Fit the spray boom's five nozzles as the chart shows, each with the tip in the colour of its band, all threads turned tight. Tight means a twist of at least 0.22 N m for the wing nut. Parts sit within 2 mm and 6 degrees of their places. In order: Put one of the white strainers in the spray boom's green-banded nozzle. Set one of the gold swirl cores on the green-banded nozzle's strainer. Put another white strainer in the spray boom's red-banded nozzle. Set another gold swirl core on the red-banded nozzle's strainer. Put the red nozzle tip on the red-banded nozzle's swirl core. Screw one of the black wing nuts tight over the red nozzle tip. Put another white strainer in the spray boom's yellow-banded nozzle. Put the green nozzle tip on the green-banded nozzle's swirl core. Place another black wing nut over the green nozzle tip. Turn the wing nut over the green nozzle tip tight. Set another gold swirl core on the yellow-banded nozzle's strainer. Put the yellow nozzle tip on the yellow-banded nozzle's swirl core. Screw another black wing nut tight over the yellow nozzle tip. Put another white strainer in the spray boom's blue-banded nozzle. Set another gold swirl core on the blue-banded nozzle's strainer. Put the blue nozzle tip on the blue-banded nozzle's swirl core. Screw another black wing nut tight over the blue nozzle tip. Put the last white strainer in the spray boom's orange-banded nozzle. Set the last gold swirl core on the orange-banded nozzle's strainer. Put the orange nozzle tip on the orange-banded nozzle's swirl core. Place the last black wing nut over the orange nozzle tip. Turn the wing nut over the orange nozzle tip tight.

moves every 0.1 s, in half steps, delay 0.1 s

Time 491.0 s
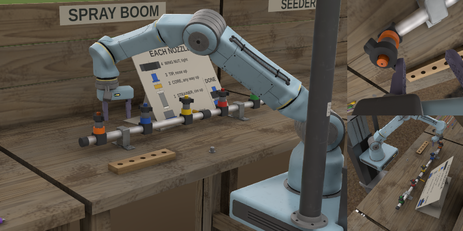C515 R448605637500600501594500534058e518534600

R458502485
R458502500
R462502516
R470502530
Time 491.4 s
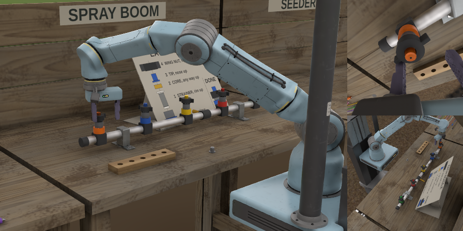C515 R440605635500600500594499534058e513540600

R479502537
R490500541
R502500543
R518500540
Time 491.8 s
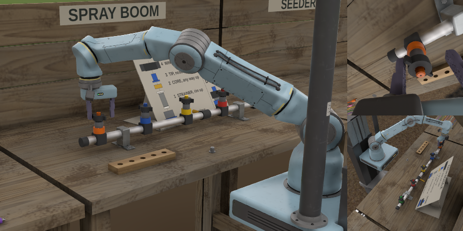C515 R436605643500600500594500534058e509547607

R532502530
R538500520
R534498512500500500500
R530498506
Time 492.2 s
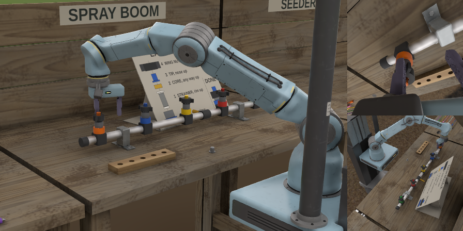C515 R442606648499600500594501535058e512543608

R525498500
R526498499
R526498499
hold
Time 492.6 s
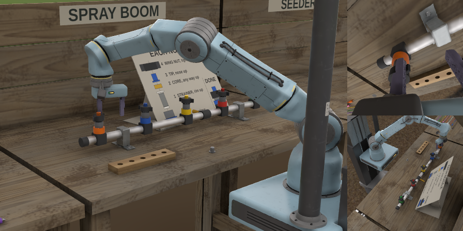C515 R443606648498600500594502534058e514540607

hold
hold
R502498501
R483496500
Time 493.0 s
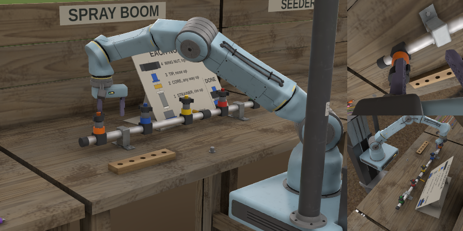C515 R443606648498600500594502534058e514539607

R481484500
R490472499
R503448499
R508434496
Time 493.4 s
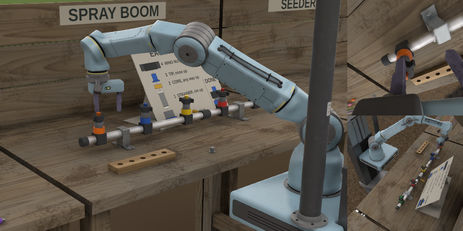C515 R441602649500600500594500534058e512543610

R526434492
R546442489
R567460483
R578476483e559428459
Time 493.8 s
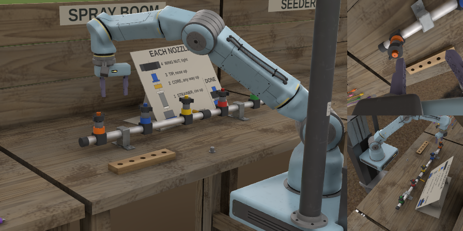C515 R448588647500600500594500534058e518535608

R572482483
R556482486
R532482492
R516482497
